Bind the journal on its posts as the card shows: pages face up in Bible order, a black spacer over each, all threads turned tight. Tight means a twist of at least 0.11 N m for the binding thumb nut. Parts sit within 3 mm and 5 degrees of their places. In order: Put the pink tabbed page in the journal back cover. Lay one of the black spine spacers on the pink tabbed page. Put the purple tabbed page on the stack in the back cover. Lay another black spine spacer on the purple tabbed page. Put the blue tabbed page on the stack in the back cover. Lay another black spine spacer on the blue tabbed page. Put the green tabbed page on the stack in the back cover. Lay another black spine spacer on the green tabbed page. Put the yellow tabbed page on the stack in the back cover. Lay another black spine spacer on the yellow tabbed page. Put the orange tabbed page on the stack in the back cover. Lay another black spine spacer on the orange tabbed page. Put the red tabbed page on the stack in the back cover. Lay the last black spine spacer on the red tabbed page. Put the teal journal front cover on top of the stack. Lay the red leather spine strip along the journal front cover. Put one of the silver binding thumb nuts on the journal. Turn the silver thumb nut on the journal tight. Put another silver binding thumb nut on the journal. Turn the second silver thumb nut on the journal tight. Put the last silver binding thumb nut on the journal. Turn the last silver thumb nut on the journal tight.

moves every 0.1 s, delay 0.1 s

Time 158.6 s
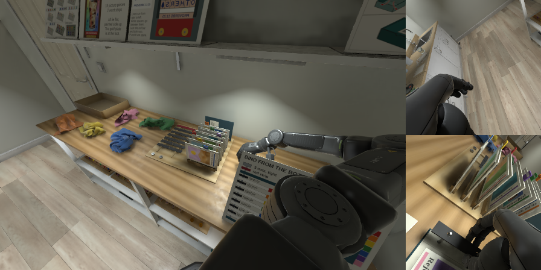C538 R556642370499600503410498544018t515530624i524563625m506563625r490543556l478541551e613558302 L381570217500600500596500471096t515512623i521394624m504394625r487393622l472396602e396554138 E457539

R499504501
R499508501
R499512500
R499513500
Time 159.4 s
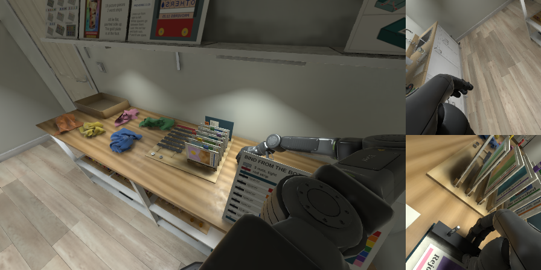C538 R556649370499600502410498544018t515530624i524563625m506563625r490543556l478541551e611560305 L381570217500600500596500471096t515512623i521394624m504394625r487393622l472396602e396554138 E457539

Rt500499500i500502500
Rt500498500i500502500m500502500
Rt500498500i500503500m500502500
Rt500497500i500503500m500504500
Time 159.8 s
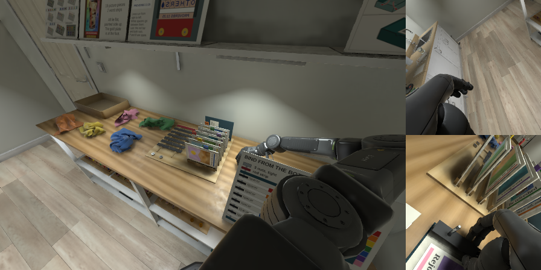C538 R556649370499600503410498544022t515528625i524565625m506565625r490543556l478541551e611560305 L381570217500600500596500471096t515512623i521394624m504394625r487393622l472396602e396554138 E457539

hold
Rt500498500r500499502l500499501
Ri500501500r500498506l500498505
Rr500498504l500499504
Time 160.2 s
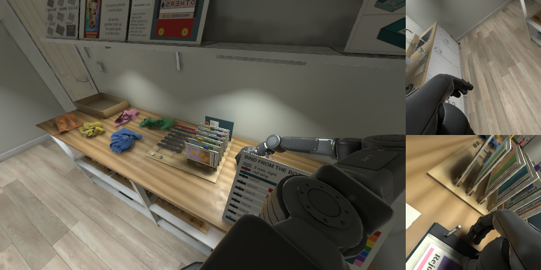C538 R556649370499600503410498544028t515525625i524568625m506568625r490542557l478541551e611560305 L381570217500600500596500471096t515512623i521394624m504394625r487393622l472396602e396554138 E457539

Rr500498507l501499506
hold
Rr500500504l501499504
Rr500500502l500500502
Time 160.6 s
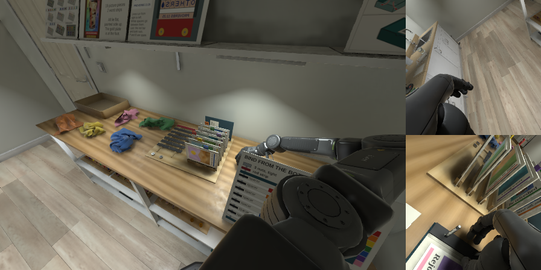C538 R556649370499600503410498544029t515525625i524569625m506569625r490540565l479539559e611560305 L381570217500600500596500471096t515512623i521394624m504394625r487393622l472396602e396554138 E457539

hold
R499496500r499500501
R499489500r499500501
R499479501
R499469501
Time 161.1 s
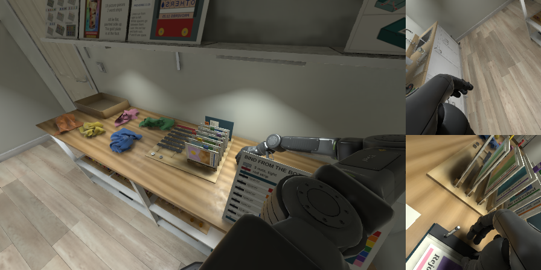C538 R556648370500600503410498544029t515525625i524569625m506569625r490540566l478539559e612559304 L381570217500600500596500471096t515512623i521394624m504394625r487393622l472396602e396554138 E457539

R501462505500502500500t500506500i500495500m500495500
R503456513499506500500
R506461525498511500500i500495500m500495500
R508473535497516500500i500499500m500499500
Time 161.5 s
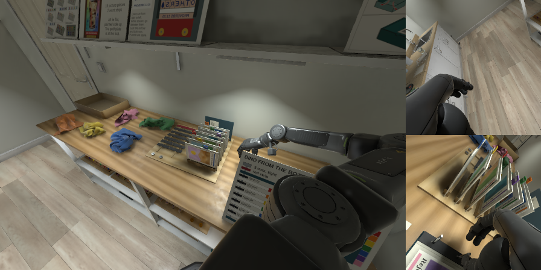C538 R557633373499600503412498547021t515529625i524565625m506565626r490540566l478539559e613556300 L381570217500600500596500471096t515512623i521394624m504394625r487393622l472396602e396554138 E457539

R508482539497519500500t501507498i499496499m500496499r500500499l501500499
R505485536498520500500t500502500i500499500m500499500r501500500l501500500
R500484530498520499500t501507498i499496499m500496498r500500499l500500499
R495482524499520498500t500498501i500500501m500500501r500500501l500500501
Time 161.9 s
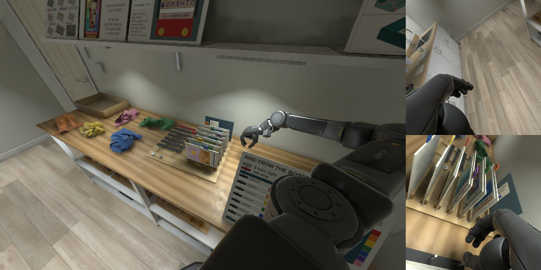C538 R560624386499600499426500567012t515535624i523562625m506561625r490540565l479539559e611553306 L381570217500600500596500471096t515512623i521394624m504394625r487393622l472396602e396554138 E457539

R490480517500520498500
R485479512501521498500m500501501
R481478507500520497500
R478477503500520496500
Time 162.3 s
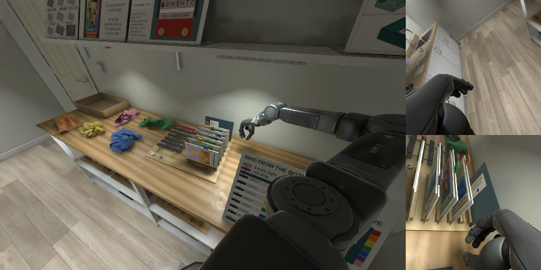C538 R558617394501600498448502585013t515533624i523562626m506561626r490540566l479539560e608550310 L381570216500600500596500471096t515512623i521394624m504394625r487393622l472396602e396554138 E457539

R474476500501520496500
R472476498502520496500
R470477498502520496500
R470479498501520496500
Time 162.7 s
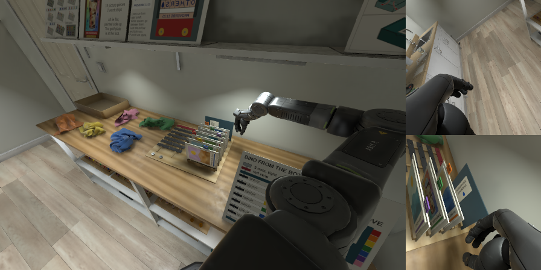C538 R548608394506600498473504596014t515533625i523562626m506561625r490540566l479539560e606550315 L381570216500600500596500471096t515512623i521394624m504394625r487393622l472396602e396554138 E457539

R469482498501520496500
R469484499501520496500
R468488500501520496500
R467491501501520496500
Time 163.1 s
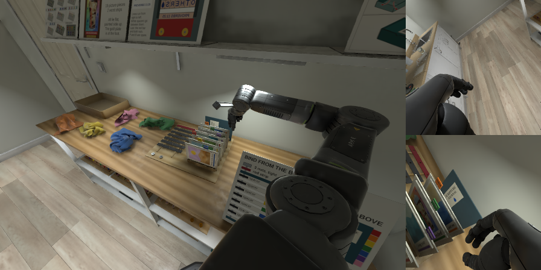C538 R535599393511599498505502600014t515533625i523562626m506561625r490540566l479539560e594555329 L381570216500600500596500471096t515512623i521394624m504394625r487393622l472396602e397554137 E457539

R467496502501520496500
R466500502501519496500
R470508503501517496500
R477518502501513497500
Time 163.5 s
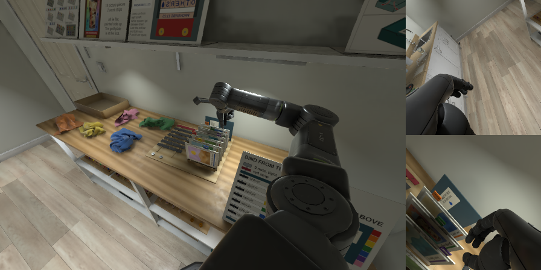C538 R524598394514599496529500596014t515533625i523562626m506561625r490540566l479539560e582560339 L381570216500600500596500471096t515512623i521394624m504394625r487393622l472396602e397554137 E457539

R486522501500508498500
R494519501500504499500
R498511501
R500505500
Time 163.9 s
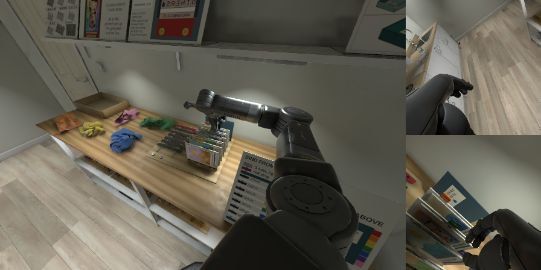C538 R518606394517598495541498591014t515533625i523562626m506561625r490540566l479539560e572564344 L381570216500600500596500471096t515512623i521394624m504394625r487393622l472396602e397554137 E457539

hold
hold
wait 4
R501499500
hold
